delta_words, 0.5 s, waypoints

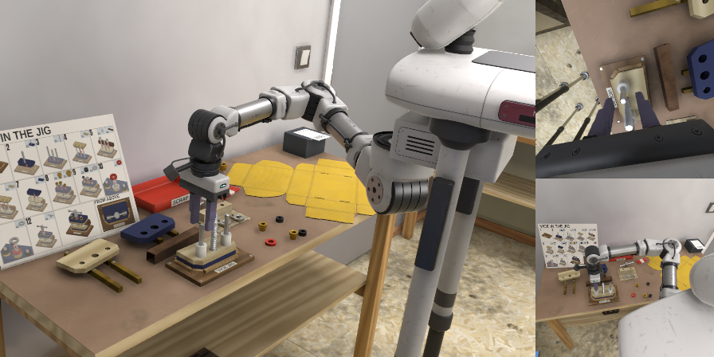R -97 601 1219, -1 100 0, -77 -1 64, 36. Base. Camera 1547, 3 37 93, 100 -9 0

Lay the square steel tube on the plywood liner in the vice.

R left 39 up 10 away 71 ccw 4 open 3
